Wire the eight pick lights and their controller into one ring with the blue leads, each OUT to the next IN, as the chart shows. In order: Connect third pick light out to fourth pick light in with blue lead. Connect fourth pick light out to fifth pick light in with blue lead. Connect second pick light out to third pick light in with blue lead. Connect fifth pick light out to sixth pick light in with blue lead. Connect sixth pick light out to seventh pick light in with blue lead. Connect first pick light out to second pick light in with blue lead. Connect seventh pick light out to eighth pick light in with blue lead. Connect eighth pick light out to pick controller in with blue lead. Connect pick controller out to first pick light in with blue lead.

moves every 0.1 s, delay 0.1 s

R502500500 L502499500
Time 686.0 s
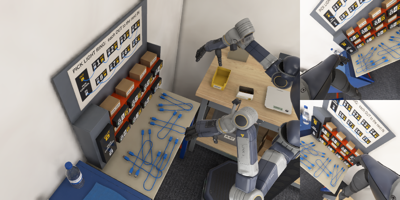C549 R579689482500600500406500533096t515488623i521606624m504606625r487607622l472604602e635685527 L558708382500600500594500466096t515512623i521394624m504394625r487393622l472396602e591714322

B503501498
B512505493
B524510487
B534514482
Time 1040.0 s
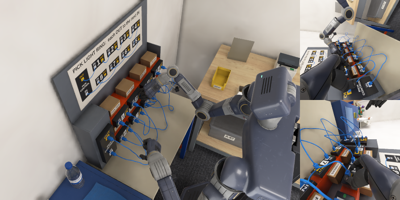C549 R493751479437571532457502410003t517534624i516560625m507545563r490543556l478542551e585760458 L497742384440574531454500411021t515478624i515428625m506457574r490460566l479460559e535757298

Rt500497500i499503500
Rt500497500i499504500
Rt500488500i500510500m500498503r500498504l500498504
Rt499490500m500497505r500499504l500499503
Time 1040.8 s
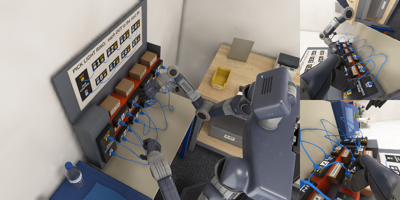C549 R493752478437571531457501410021t516522624i515572626m507543570r490540563l478540556e585760458 L497742384440574531454500411021t515478624i515428625m506457574r490460566l479460559e534757298

Rr500500502
Rm500500502
R502498499m500500501r500500501l501500501
R507493497r500500501
R513488494
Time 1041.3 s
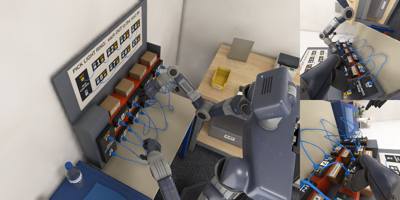C549 R493751478437571531457501410022t516521624i515573626m506543574r490540565l479540559e585760458 L497742384440574531454500411021t515478624i515428625m506457574r490460566l479460559e534757298

R520484491l500499501
R526482488499501500500
R532483484499503501500
R538486481500503501500
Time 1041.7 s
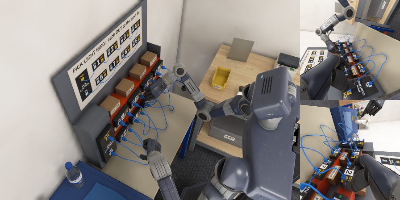C549 R503744474437571532456501410022t516521624i515573626m506543574r490540566l479539560e586761458 L497742384440574532454500411021t515478624i515428625m506457574r490460566l479460559e534757298

R542490481500502500500e512512489
R544494483
R543498484
R541500485
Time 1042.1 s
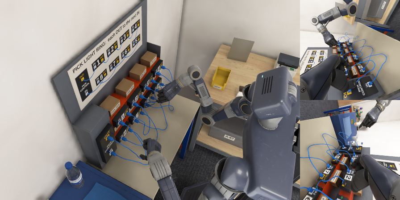C549 R521740466437570534453501412022t516521624i515573626m506543574r490540566l479539560e592767454 L497742384440574532454500411021t515478624i515428625m506457574r490460566l479460559e535757298

R533500488
R522500492
R511500496
R504500499
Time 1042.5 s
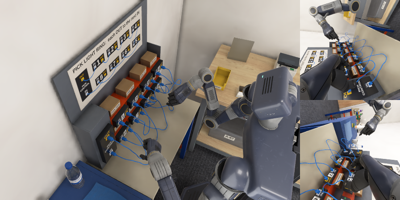C549 R533740461438570534453501412022t516521624i515573626m506543574r490540566l479539560e598770451 L497742384440574532454500411021t515478624i515428625m506457574r490460566l479460559e535757298

hold
hold
L493499504500500501500
L482499510t500495499i500505499
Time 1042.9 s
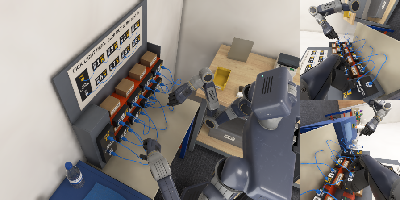C549 R533741461438571533453501412022t516521624i515573626m506543574r490540566l479539560e598771451 L497742384440574532454500411021t515478624i515428625m506457574r490460566l479460559e535757298

L471498516501499502500t500498500i500502500
L463498520502499503500t500494499i501506499m500500499r500500499l500500499
L459498522502499503500t500501501i500499501m500500501r500501500l500501500
L458498523501499503500t500496499i500505499m500500499r500500499e477485514
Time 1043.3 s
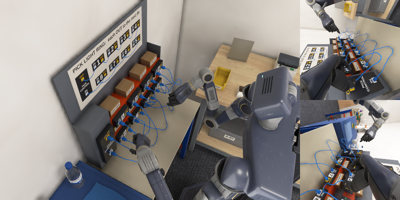C549 R533741461438571533453501412022t516521624i515573626m506543574r490540566l479539560e598770451 L483742391438572532454500411015t515474624i516432625m506457574r490460566l479460559e528754302

L459499522501499503500t500503501i500498501m500500501r500500501e478484514
L461501520i500499500
L470501516
L480501511
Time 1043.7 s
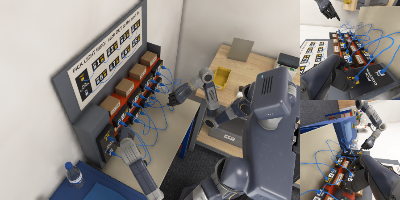C549 R533741461438571533453501412022t516521624i515573626m506543574r490540566l479539560e598771451 L465742401436570532455500411017t515476624i516430625m506457574r490460566l479461560e518747309

L490500505
hold
L502499500
hold
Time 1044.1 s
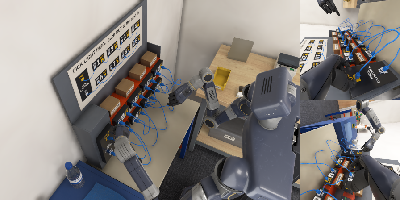C549 R533741461438571533453501412022t516521624i515573626m506543574r490540566l479539560e598771451 L460742403436570532455500411018t515477625i516430625m506457574r490460566l479461560e516745312

hold
hold
L500500500
hold
hold
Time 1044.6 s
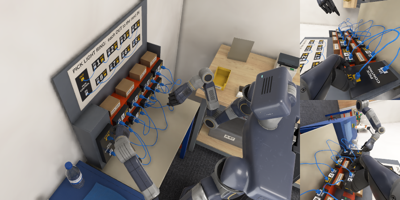C549 R533741461438571533453501412022t516521624i515573626m506543574r490540566l479539560e598771451 L460743403436570532455500411018t515477625i516430625m506457574r490460566l479461560e516746312

hold
L498505502t500497500i500502500
L494510504501500500500t500492499i500507499m500500498r500500498l500499499
L492512504t500497500i500502500m500499500r500500499l500499500
L492511504t500501500r500500501
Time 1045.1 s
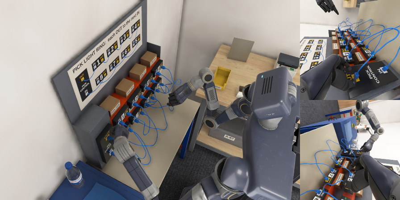C549 R533741461438571533453501412022t516521624i515573626m506543574r490540566l479539560e598771451 L459745404436569532455500411014t515474624i516432625m506457574r490460566l479461559e516746312

L493509504m500500501r500500501
L494507503i499499500
L497504502
hold
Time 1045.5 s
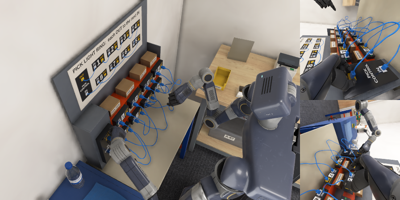C549 R533741461438571533453501412022t516521624i515573626m506543574r490540566l479539560e598771451 L455749406436569532455500411015t515474624i516432625m506457574r490460566l478460559e516747314

hold
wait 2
Lt500495500i500504500
hold
Lt500495500i500504500
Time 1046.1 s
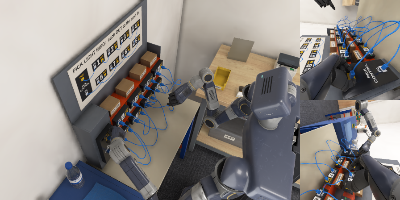C549 R533741461438571533453501412022t516521624i515573626m506543574r490540566l479539560e598771451 L455750406436569533455501411014t515474624i515433625m506457574r490460566l478460559e516747315

Lt500496500i501505500
Lt500496500
Lt500496500i501505500
Lt500495500i500501500
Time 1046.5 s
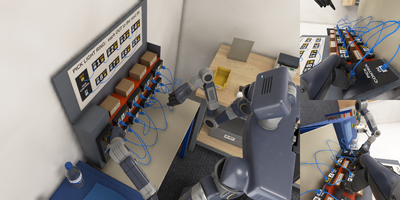C549 R533741461438571533453501412022t516521624i515573626m506543574r490540566l479539560e598771451 L455750406436569533455501411006t515468624i516438625m506457574r490460566l478460559e516747315

Lt501488496i501512496m500500499r500500499l501500499
Lt503476490i504524490m500500497r500500497l501500497
Lt504467484i506533483
Lm500500497r500500497
Lt504468484i507533483m500500497r500500497l500500498
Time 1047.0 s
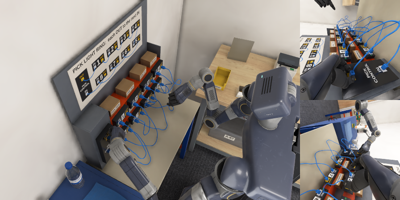C549 R533741461438571533453501412022t516521624i515573626m506543574r490540566l479539560e598771451 L455750406436569533455501411001t515465624i516441625m506457572r490460564l479460557e516747315

Lm500500497l500500498
Lm500500497r500500497l500500498
Lm500500497r500500497l501499498
hold
Lm500500497r500499497l500499498
L502499499
hold
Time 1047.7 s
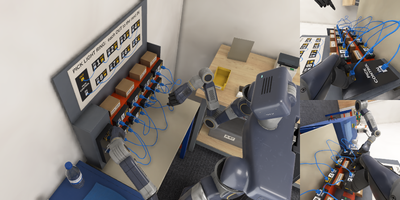C549 R533741461438571533453501412022t516521624i515573626m506543574r490540566l479539560e598771451 L455750406436569533455501411001t515465624i516441625m507456566r490460558l479459553e516747315

Lm500499498r499499499l500499499
L502498499
hold
Lr500498499l500500499
hold
L502499499499502500500
L501498499498505501500
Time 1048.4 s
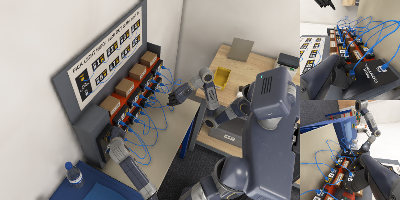C549 R533741461438571533453501412022t516521624i515573626m506543574r490540566l479539560e598771451 L455750406436569533455500411002t515465624i516440625m507455563r490457556l478458551e516747315

L501498499497506501500
L501498499497506500500
L499498499496507501500
L495497500495507503500
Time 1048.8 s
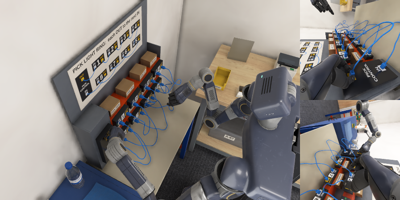C549 R533741461438571533453501412022t516521624i515573626m506543574r490540566l479539560e598771451 L454750406439571535447497415002t516465624i516440625m507455563r490457556l478458551e514745315

L493497500496505503500
L492499499t501469485m500500499
L492499500
L492497502
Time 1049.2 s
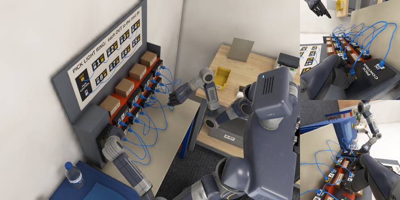C549 R533740461438571533453500412022t516521624i515573626m506543574r490540566l479539560e598771451 L454749406440571536441491420001t518464623i516440625m507455563r490457556l478458551e512742317

Lt499470486i507534482
L491499500
L493500499501497501500
L498500499503495500500t500469485i506533483e503502495
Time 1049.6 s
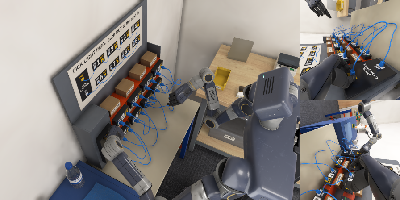C549 R533740461438571533453501412022t516521624i515573626m506543574r490540566l479539560e598771451 L453749406440571536441491420001t519464623i516440625m507455562r490457556l478458551e511741317

L501501499504494499500
L504501498505493498500
L505500498505494498500
hold
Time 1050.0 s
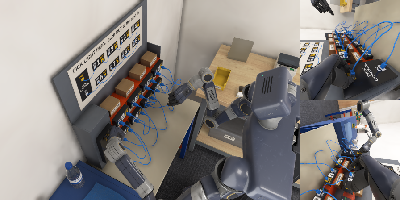C549 R532741461438571533453501412022t516521624i515573626m506543574r490540566l479539560e598770451 L454750406439571535448498415002t517464624i516440625m507455562r490457556l478458551e514744315

R503499499500500501500 L504499499t504468484
hold
hold
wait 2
Lt502483494i502518494
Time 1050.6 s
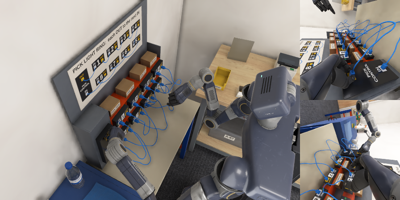C549 R533741461437571533453500412022t516521624i515573626m506543574r490540566l479539560e598771450 L454750406438570535449499414002t516464624i516440625m507455562r490457556l478458551e515745314

Lt501500500i500501500
Lt500502500i500499500
Lt500502500i500498500
Lt500503499i500497499
Lt500508500i500493500m500500502r500501502l500501501
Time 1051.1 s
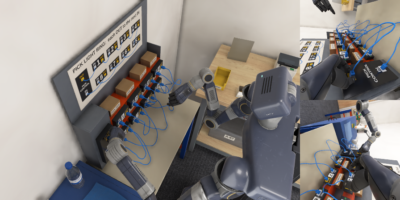C549 R533741461437570533453500412022t516521624i515573626m506543574r490540566l479539560e598771450 L455749405439570536449499414006t516467624i515438626m507455562r490457556l478458551e515745314

Lt500512500i500490499m500501507r500503503l501503503
Lt499509501i500493500m500501505r500501505l500501504
Lm500500506r500501503l501501503
Lm500500506r500500502l501500506
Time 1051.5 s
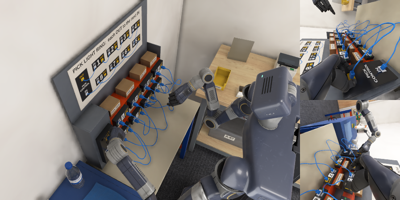C549 R533741461437571533453500412022t516521624i515573626m506543574r490540566l479539560e598771450 L455750405439571535449499414020t516477624i515429625m507456568r490459559l478461553e515745314

Lr500499504
Lr500500504
Lr500500503
hold
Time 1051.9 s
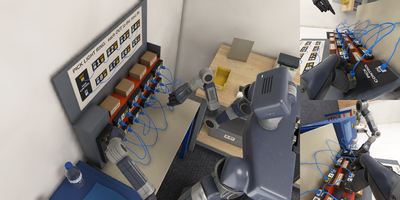C549 R533741461437570533453500412022t516521624i515573626m506543574r490540566l479539560e598771451 L455749405439571535449499414022t515479625i515428625m507456573r490459564l479461559e515745314

L505496498m499500501r500501501
L510490495
L518485490r500501501
L525484486500499500500r500500501
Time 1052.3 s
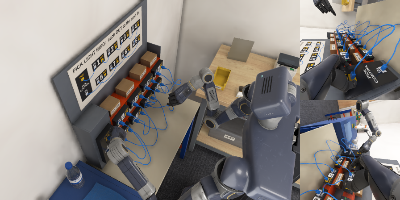C549 R533741461437571533453500412022t516521624i515573626m506543574r490540566l479539560e598771450 L457748405439571535449499414022t515479625i515428625m506456574r490460565l479461559e515745313

L533487483500498500500
L540490480501497500500e516511481
L544494479501497500500
L545497478
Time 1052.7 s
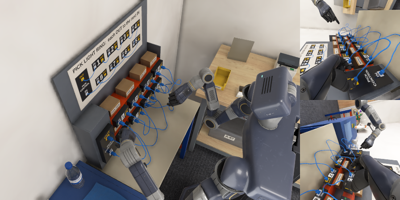C549 R533741461437570533453500412022t516521624i515573626m506543574r490540566l479539560e598771451 L470742397437570534452500412022t515479625i516428625m506456574r490460566l479461559e521749306

L544500479
L544502479499500499500
L538502482e523512489
L528502487e518508492
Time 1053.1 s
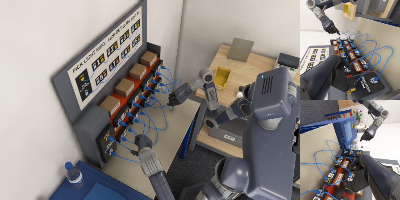C549 R533741461437571533453500412022t516521624i515573626m506543574r490540566l479539560e598771451 L489742388437570533453500412022t515479625i516428625m506456574r490460566l479461559e532756300

L517501492e510506496
L508500497e503502498
L502500499
L501500500500500500500
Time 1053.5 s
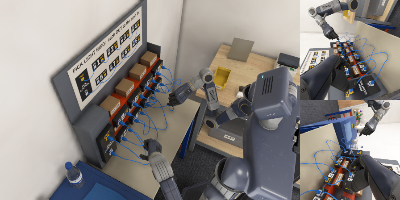C549 R533741461437570533453500412022t516521624i515573626m506543574r490540566l479539560e598771451 L497742384437570533453500412022t515479625i516428625m506456574r490460566l479461559e537759298

hold
hold
hold
hold
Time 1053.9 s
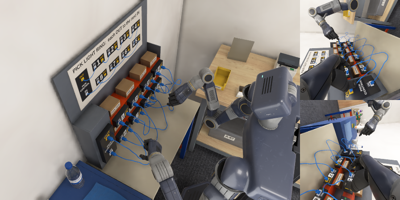C549 R533741461437570533453500412022t516521624i515573626m506543574r490540566l479539560e598771451 L497742384437570533453500412022t515479625i516428625m506456574r490460566l479461559e537759298

hold
hold
hold
hold
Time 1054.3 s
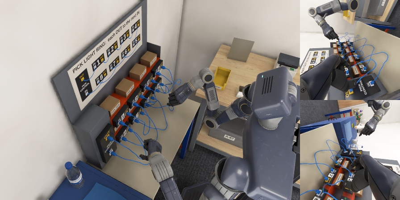C549 R533741461437571533453500412022t516521624i515573626m506543574r490540566l479539560e598771451 L497742384437570533453500412022t515479625i516428625m506456574r490460566l479461559e537759298

hold
hold
hold
hold
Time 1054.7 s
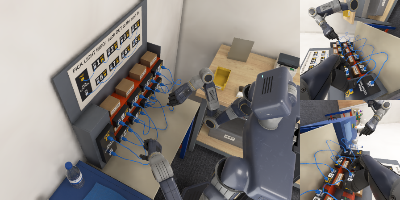C549 R533741461437571533453500412022t516521624i515573626m506543574r490540566l479539560e598771451 L497742384437570533453500412022t515479625i516428625m506456574r490460566l479461559e537759298

done
